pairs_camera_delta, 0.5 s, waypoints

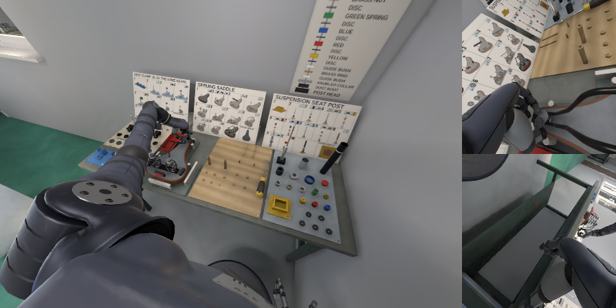R 233 501 553, 52 -41 75, -86 -21 47, 96, tips 15 -12 123, 21 106 124, 4 106 125, -13 107 122, -28 104 102. L -258 -88 858, 0 66 75, -96 22 -19, 0, tips 16 -35 106, 19 -55 108, 6 -44 66, -10 -40 59, -21 -40 54. Head 32 49. Camera 1449, 0 -66 -75

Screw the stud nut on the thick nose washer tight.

R: position x=+0 y=+0 z=+0 thumb thumb_x=+0 thumb_y=+0 thumb_z=+0 ring ring_x=+0 ring_y=+0 ring_z=+0 | L: position x=-3 y=+0 z=+0 rotation rx=+0.2 ry=-20.8 rz=-23.6 grip=+5 thumb thumb_x=+0 thumb_y=+3 thumb_z=+0 index index_x=-1 index_y=-5 index_z=+0 middle middle_x=+0 middle_y=+0 middle_z=+2 ring ring_x=+0 ring_y=+0 ring_z=+2 little little_x=+0 little_y=+0 little_z=+1
